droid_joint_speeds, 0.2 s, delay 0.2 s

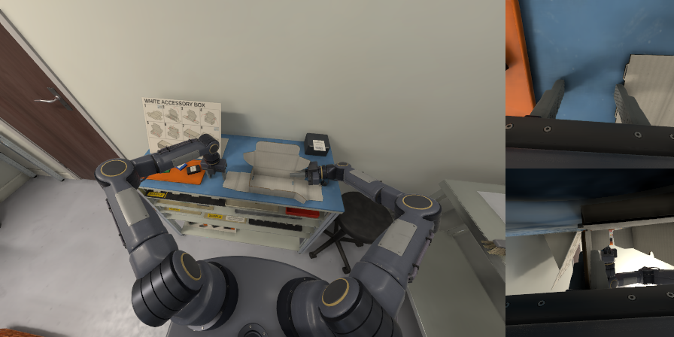R joints 39 76 43 65 10 64 67, 580 -112 42, 2 96 -28, -100 2 0, 2. L joints 43 67 63 86 -80 79 36, 532 262 12, 0 0 -100, -3 -100 0, 65. Torso joints 544. Base. Head 8 50. Camera 49 11 703, 63 9 -77, 14 -99 0

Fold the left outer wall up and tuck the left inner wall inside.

[0.00, 0.00, 0.00, 0.00, 0.00, 0.00, 0.00, 0.98, 0.20, -0.08, 0.34, -0.04, 0.40, 0.00, -0.23, 0.40, -0.001, 0.000, 0.000, 0.00, 0.00, 0.00]
